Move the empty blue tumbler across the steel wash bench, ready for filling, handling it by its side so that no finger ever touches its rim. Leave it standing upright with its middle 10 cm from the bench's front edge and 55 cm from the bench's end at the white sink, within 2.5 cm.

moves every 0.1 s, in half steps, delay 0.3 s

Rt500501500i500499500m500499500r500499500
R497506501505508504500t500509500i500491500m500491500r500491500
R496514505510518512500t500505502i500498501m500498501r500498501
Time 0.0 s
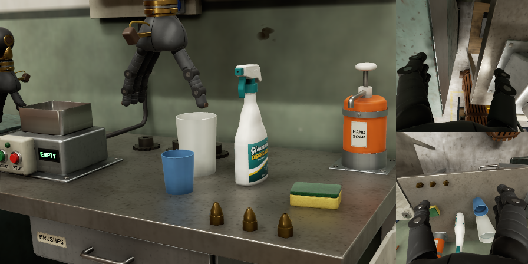C512 R483539497500600500414500551126t500425645i523574647m500574647r477574647e462440424 L357573644500600500586500449126t500576645i523426647m500426647r477426647e314522570

R492524507514530520500t500511504i500495502m500495502r500495502
R490534511520542528500t500502499i500497499m500497499r500497499
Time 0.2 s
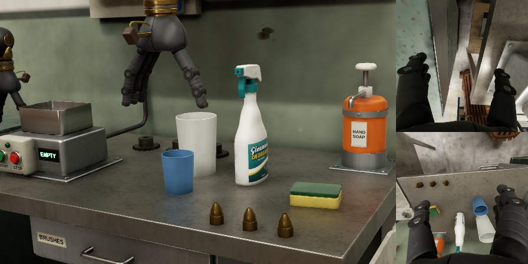C512 R483539497500600500414500551126t500426645i523573647m500573647r477573647e462440424 L357573644500600500586500449126t500576645i523426647m500426647r477426647e314522570

R488540514523548531500t500500498i500498499m500498499r500498499
R488542516522548533500t500498497i500499498m500499498r500499498
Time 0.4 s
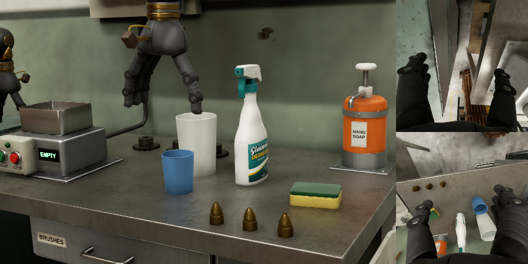C512 R482541498494600505419492558121t500430646i523569647m500569647r477569647e462443422 L357574644500600500586500449126t500576645i523426647m500426647r477426647e314522570

R488542516522548533500t500501498i500499499m500499499r500499499
R487542518522548533500t500506502i500496501m500496501r500496501
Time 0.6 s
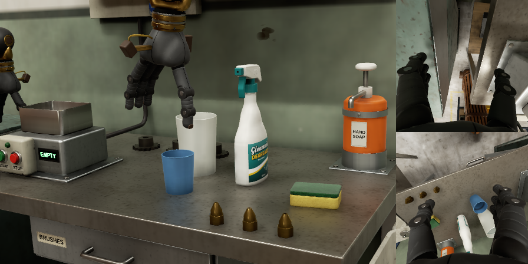C512 R481545499485598515432478570113t500434647i523565648m500565648r477565648e463449419 L357574644500600500586500449126t500576645i523426647m500426647r477426647e314522570

R487542518522548533500t500518503i500490502m500490502r500490502 L498498499
R487542518522548533500t500503501i500498501m500498501r500498501e488562474
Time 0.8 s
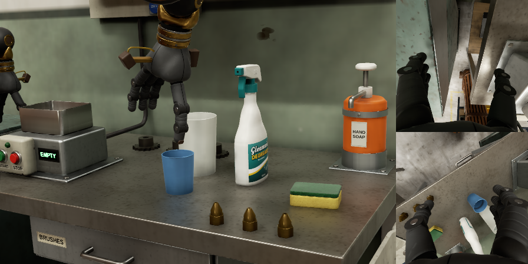C512 R479550501476593526450465579115t500432645i523566647m500566647r477566647e463456416 L358573644500600500586500449126t500576645i523426647m500426647r477426647e314522570

R487542518522548533500t500507500i500496500m500496500r500496500e485558477
R487542518519548534500t500492498i500505499m500505499r500505499e477568471
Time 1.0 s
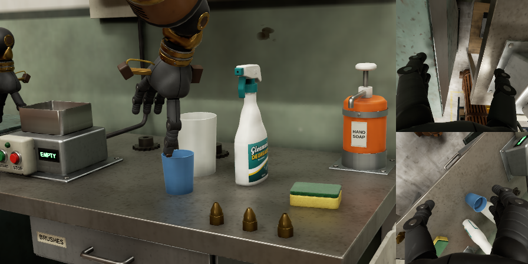C512 R478554504470587539470453583110t500436646i523564647m500564647r477564647e462465411 L357574644500600500586500449126t500576645i523426647m500426647r477426647e314522570

R487540518519548534500t500493498e472572471
R487538518520550532500i500504499m500504499r500504499e469568472
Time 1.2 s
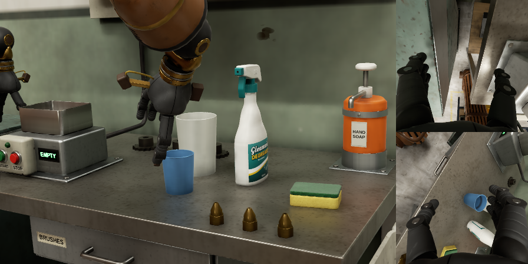C512 R476559506468580551493444582100t500442647i523560648m500560648r477560648e460472408 L357573644500600500586500449126t500576645i523426647m500426647r477426647e314522570

R486536515518550531500
R482534514518550531500
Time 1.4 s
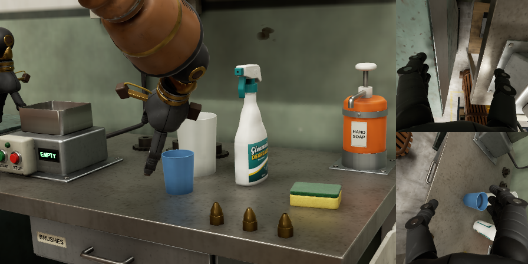C512 R475563508468571563516439577104t500439647i523561648m500561648r477561648e458480405 L357574644500600500586500449126t500576645i523426647m500426647r477426647e314522570

R482530514516552530500
R481528511515554529500
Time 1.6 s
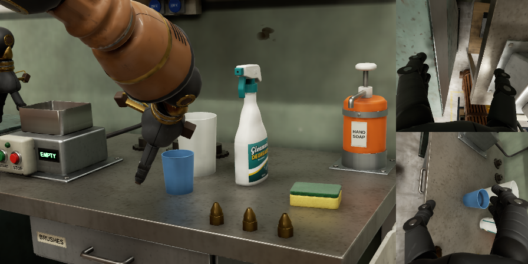C512 R473567510473563573538437568110t500436646i523564647m500564647r477564647e454487402 L357573644500600500586500449126t500576645i523426647m500426647r477426647e314522570

R480524508515554529500
R482520505513552529500
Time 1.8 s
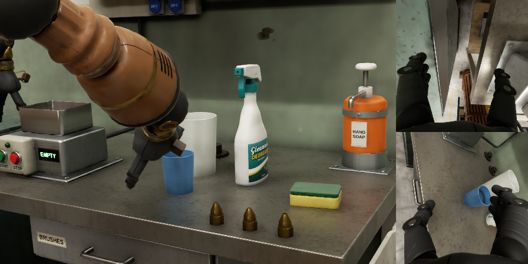C512 R472571512481555582557439554111t500435645i523564647m500564647r477564647e450494399 L357573644500600500586500449126t500576645i523426647m500426647r477426647e314522570

R483518503513552529500
R481516502511554528500
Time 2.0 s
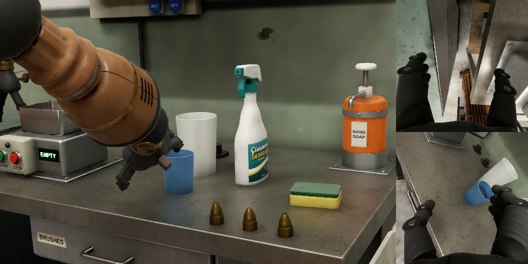C512 R470574513493549587574444537111t500435645i523564647m500564647r477564647e446499396 L357573644500600500586500449126t500576645i523426647m500426647r477426647e314522570

R482514500510554529500
R485510499511550528500
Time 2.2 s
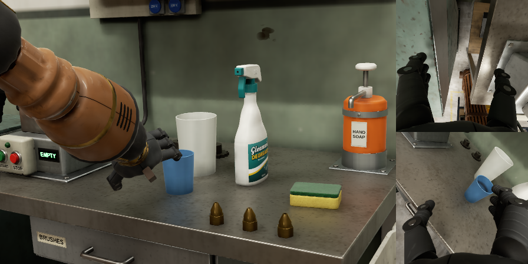C512 R469576514505544589585451519111t500435645i523564647m500564647r477564647e441504394 L357573644500600500586500449126t500576645i523426647m500426647r477426647e314522570

R487510500509548527500
R490508502509550527500
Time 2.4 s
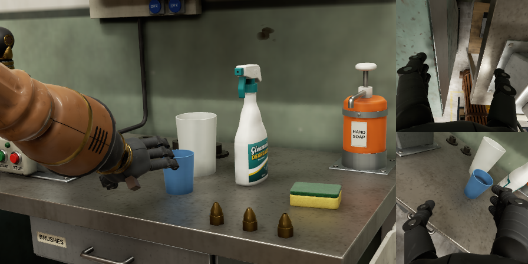C512 R467578514519542589592461498111t500435645i523564647m500564647r477564647e434510391 L357573644500600500586500449126t500576645i523426647m500426647r477426647e314522570

R493510505509550527500
R497512510508548529500
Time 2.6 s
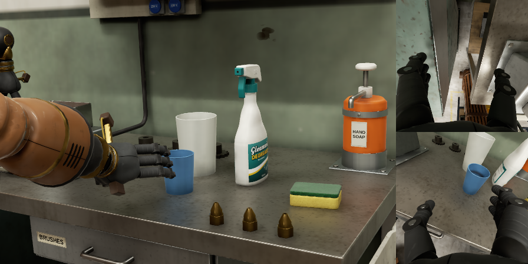C512 R466579514532541585594472479111t500435645i523564647m500564647r477564647e427517390 L357573644500600500586500449126t500576645i523426647m500426647r477426647e314522570

R509514522506542525500
R524518538504532520500
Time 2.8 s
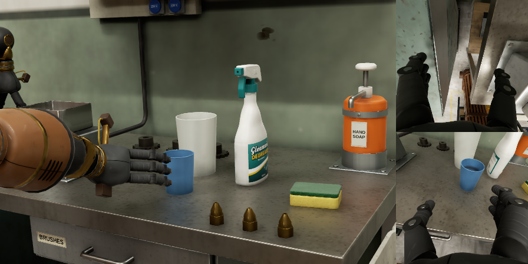C512 R465580514543542580590483460111t500435645i523564647m500564647r477564647e419523390 L357573644500600500586500449126t500576645i523426647m500426647r477426647e314522570

R532518544503520513500
R532514540500506504500
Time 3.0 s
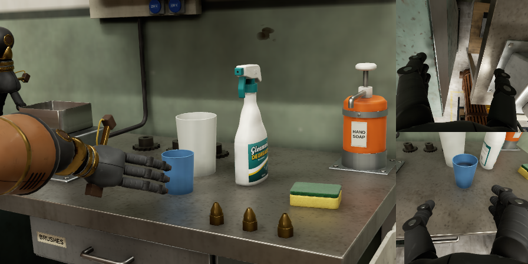C512 R465582515552545572583494444111t500435645i523564647m500564647r477564647e411531393 L357573644500600500586500449126t500576645i523426647m500426647r477426647e314522570

R523506525
hold
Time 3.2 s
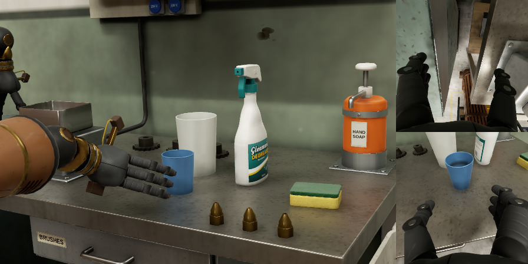C512 R468584520556548567577500436111t500435645i523564647m500564647r477564647e406539400 L357573644500600500586500449126t500576645i523426647m500426647r477426647e314522570

R500498500
hold
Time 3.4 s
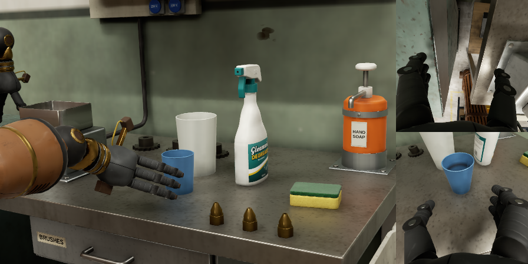C512 R472585524557548567576500435111t500435645i523564647m500564647r477564647e405543406 L357574644500600500586500449126t500576645i523426647m500426647r477426647e314522570

Rt500501500
R507504508t500506500i500491500m500491500r500491500
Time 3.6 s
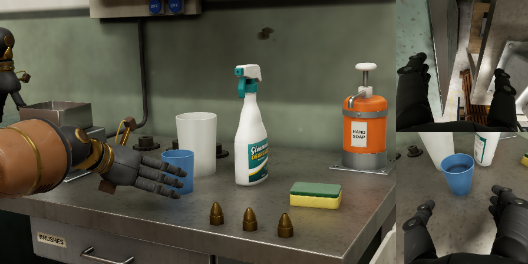C512 R472585524557549567576500435111t500435645i523564647m500564647r477564647e406544408 L357573644500600500586500449126t500576645i523426647m500426647r477426647e314522570

R516508521i500490500m500490500r500490500
R524510532t500504500i500496500m500496500r500496500
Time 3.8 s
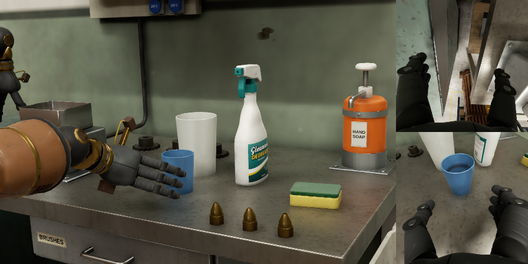C512 R472585524557548567576500435111t500435645i523564647m500564647r477564647e405544408 L357573644500600500586500449126t500576645i523426647m500426647r477426647e314522570

R531510542i500497500m500497500r500497500
R533508543t500501500
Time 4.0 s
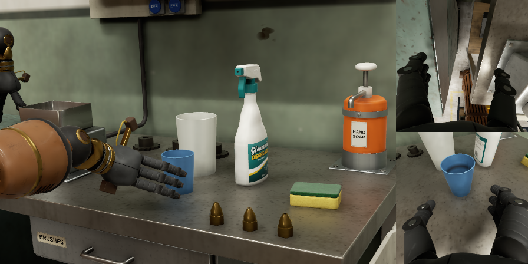C512 R473586526557548567576500435104t500438645i523559647m500559647r477559647e405544409 L357573644500600500586500449126t500576645i523426647m500426647r477426647e314522570

R531504537t500502500
R525502530t500504500
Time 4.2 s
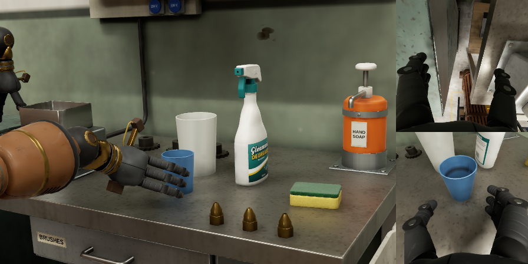C512 R476587530557548567576500435098t500440645i523556647m500556647r477556647e406546413 L357573644500600500586500449126t500576645i523426647m500426647r477426647e314522570

R520500523t500505500i500497500m500497500r500497500
R513498515t500503500i500499500m500499500r500499500
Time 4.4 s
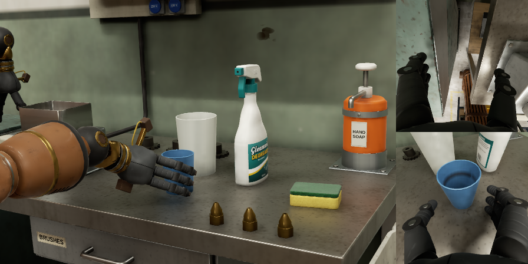C512 R480588535557548567576500435097t500440645i523555647m500555647r477555647e407548419 L357573644500600500586500449126t500576645i523426647m500426647r477426647e314522570

Rt500505500i500497500m500497500r500497500
Rt500500499i500501500m500501500r500501500
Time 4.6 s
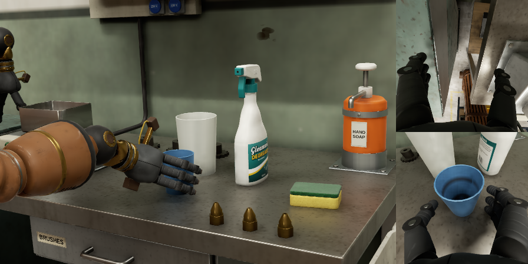C512 R483588538557548567576500435094t500442645i523554647m500554647r477554647e408549424 L357573644500600500586500449126t500576645i523426647m500426647r477426647e314522570

hold
Rt500499500i500499500m500499500r500499500
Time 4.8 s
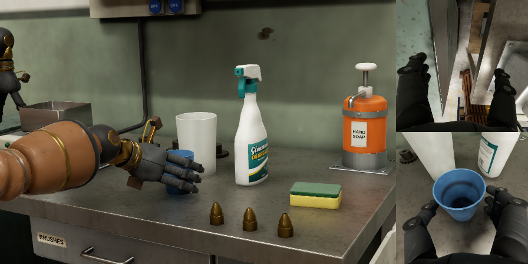C512 R484588539557548567576500435091t500444645i523553647m500553647r477553647e409550426 L357573644500600500586500449126t500576645i523426647m500426647r477426647e314522570

Rt500508500i500490500m500490500r500490500
Rt500512500i500488500m500488500r500488500
Rt500512500i500488500m500488500r500488500
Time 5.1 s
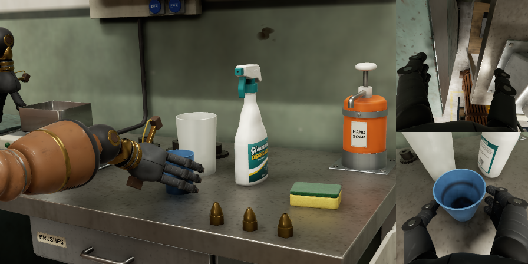C512 R484588539557548567576500435091t500445645i523553647m500553647r477553647e409550426 L357573644500600500586500449126t500576645i523426647m500426647r477426647e314522570

Ri500488500m500488500r500488500
Rt500505500i500488500m500488500r500488500
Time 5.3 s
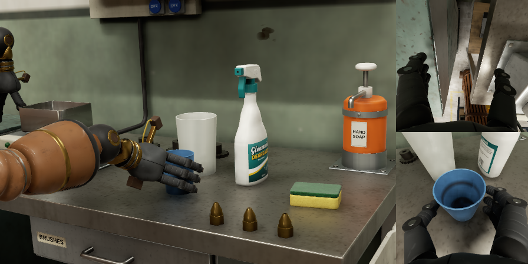C512 R484588539557548567576500435082t500448645i523548647m500548647r477548647e409550426 L357573644500600500586500449126t500576645i523426647m500426647r477426647e314522570

Rt500505500i500494500m500494500r500494500
Rt500495500i500500499m500500499r500495500
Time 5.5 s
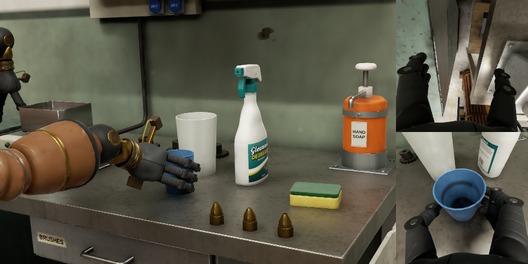C512 R484588539557548567576500435068t500455645i523541647m500541647r477541647e409550426 L357573644500600500586500449126t500576645i523426647m500426647r477426647e314522570

Rt500503500i500499500m500499500r500499500
Rt500508499i500496499m500496499r500497499
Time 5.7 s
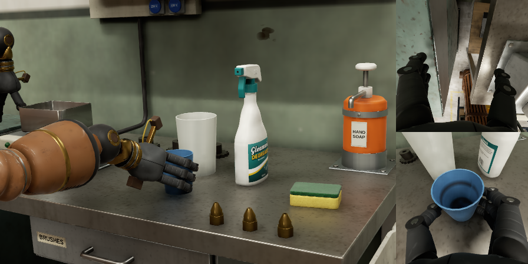C512 R484588539557548567576500435061t500456645i523535647m500535647r477534647e409550426 L357573644500600500586500449126t500576645i523426647m500426647r477426647e314522570

Rt500513499i500494499m500494499r500496499
R496492500i500494499m500494499
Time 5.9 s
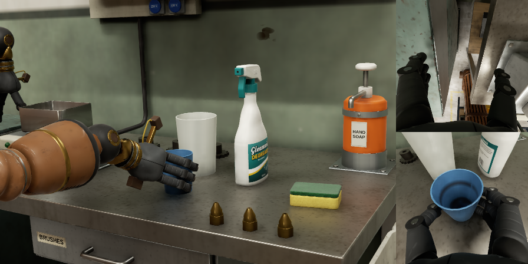C512 R484588539557548567576500435063t500455645i523536647m500535647r477533647e409550426 L357573644500600500586500449126t500576645i523426647m500426647r477426647e314522570

R489480499t500512499i500493499m500493499r500495499
R470476501500498500500
